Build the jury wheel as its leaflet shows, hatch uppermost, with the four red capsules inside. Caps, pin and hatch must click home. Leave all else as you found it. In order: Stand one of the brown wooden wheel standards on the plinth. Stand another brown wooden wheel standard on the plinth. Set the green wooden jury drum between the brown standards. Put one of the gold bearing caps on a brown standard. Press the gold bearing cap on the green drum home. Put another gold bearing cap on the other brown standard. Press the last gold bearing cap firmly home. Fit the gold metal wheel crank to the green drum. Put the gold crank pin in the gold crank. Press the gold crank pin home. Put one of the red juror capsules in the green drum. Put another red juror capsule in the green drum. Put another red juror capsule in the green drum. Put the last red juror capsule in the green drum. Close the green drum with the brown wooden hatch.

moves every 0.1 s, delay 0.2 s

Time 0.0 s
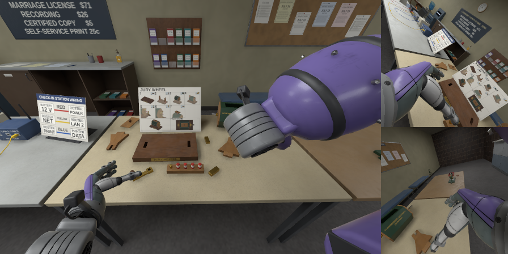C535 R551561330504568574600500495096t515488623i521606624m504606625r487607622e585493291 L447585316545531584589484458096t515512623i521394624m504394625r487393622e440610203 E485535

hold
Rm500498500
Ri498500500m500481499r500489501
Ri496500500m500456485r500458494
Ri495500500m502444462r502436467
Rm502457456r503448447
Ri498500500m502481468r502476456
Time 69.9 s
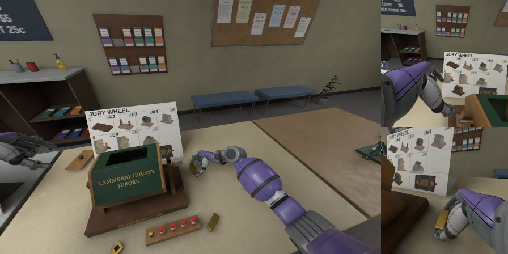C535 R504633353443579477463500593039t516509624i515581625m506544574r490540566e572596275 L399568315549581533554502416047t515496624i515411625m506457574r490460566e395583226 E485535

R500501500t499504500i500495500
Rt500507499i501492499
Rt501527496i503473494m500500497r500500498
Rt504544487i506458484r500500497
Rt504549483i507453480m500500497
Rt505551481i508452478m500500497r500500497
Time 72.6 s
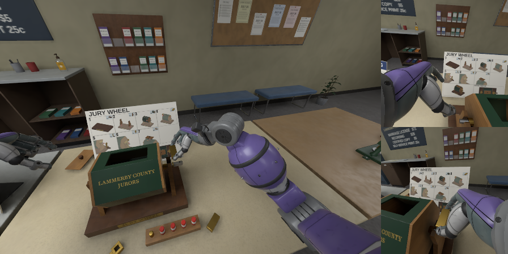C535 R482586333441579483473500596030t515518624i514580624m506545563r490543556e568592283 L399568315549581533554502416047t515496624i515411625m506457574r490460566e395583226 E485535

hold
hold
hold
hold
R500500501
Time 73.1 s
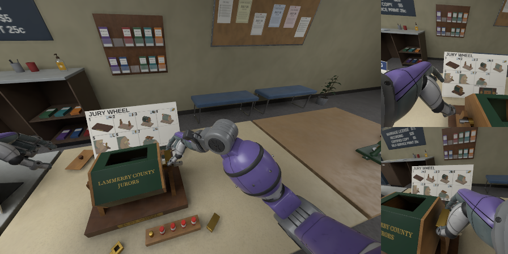C535 R480587331441579484473499596030t515518624i514580624m506545563r490543556e568593282 L399568315549581533554502416047t515496624i515411625m506457574r490460566e395583226 E485535

R499501501
R499500500
hold
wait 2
R501502499
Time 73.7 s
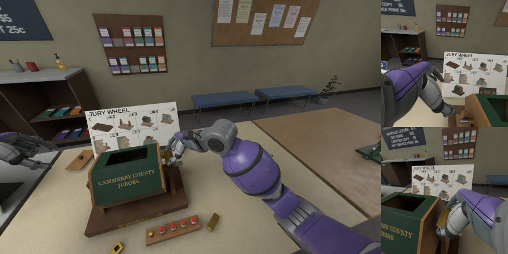C535 R480587331441579484473499596030t515518624i514580624m506545563r490543556e568593282 L399568315549581533554502416047t515496624i515411625m506457574r490460566e395583226 E485535

R501503498
R501504497
R501504498500500501500
R501504499
R500504499
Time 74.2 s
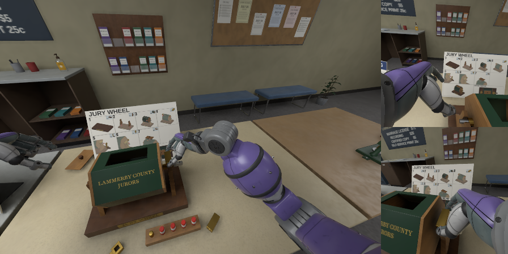C535 R480588330441579484473500596030t515518624i514580624m506545563r490543556e568593281 L399568315549581533554502416047t515496624i515411625m506457574r490460566e395583226 E485535

R500505499
R500505500
R500505500
R500504500
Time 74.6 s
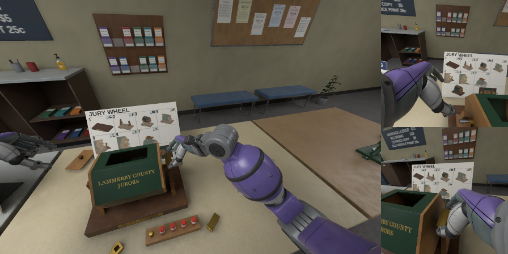C535 R480590330440578484473499596030t515518624i514580624m506545563r490543556e569594280 L399568315549581533554502416047t515496624i515411625m506457574r490460566e395583226 E485535

R500503500
hold
hold
R500505500
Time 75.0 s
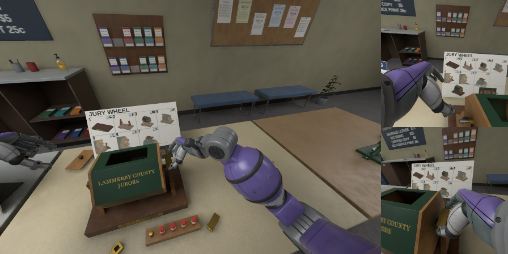C535 R480592330440578484473499596030t515518624i514580624m506545563r490543556e570595279 L399568315549581533554502416047t515496624i515411625m506457574r490460566e395583226 E485535

R500509500t504544483i509446477
R500512500
R500515500
hold
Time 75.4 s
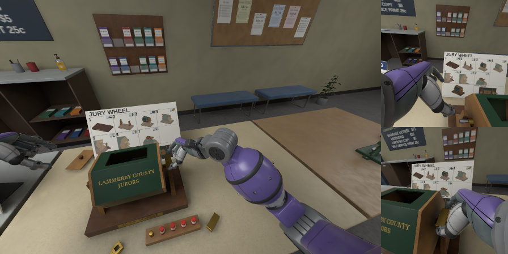C535 R480592330439578484473498596030t517518624i516580624m506545563r490543556e570595279 L399568315549581533554502416047t515496624i515411625m506457574r490460566e394583226 E485535

R499511499t503546481i507448479
hold
Rt505543481i507450478
R500503500
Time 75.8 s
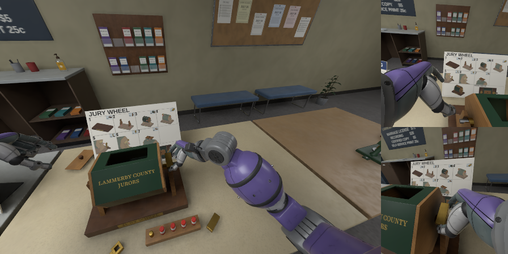C535 R480595330440578484473499596023t516523623i515577624m506545563r490543556e571596277 L399568315549581533554502416047t515496624i515411625m506457574r490460566e395583226 E485535

hold
hold
R500500500500500500500
hold
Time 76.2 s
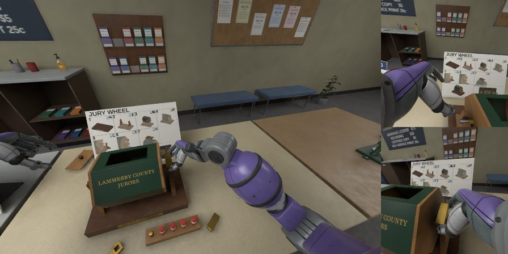C535 R480595330440578484473499596024t516522623i516577624m506545563r490543556e571596277 L399568315549581533554502416047t515496624i515411625m506457574r490460566e395583226 E485535

hold
hold
hold
Rt503526492i503469492
